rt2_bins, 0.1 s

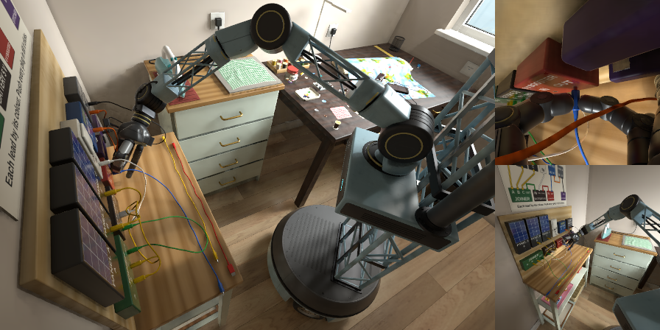R 870 366 861, -3 86 -51, 49 -43 -76, 4, tips 0 -17 158, 30 106 171, 0 11 160, -30 106 170. Base. Camera 335 702 1519, 18 -64 -75, -92 -37 10

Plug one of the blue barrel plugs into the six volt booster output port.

0 127 128 127 129 128 129 223 128 127 128 128 130 126 128 129 128 128 131 126 128 128 128
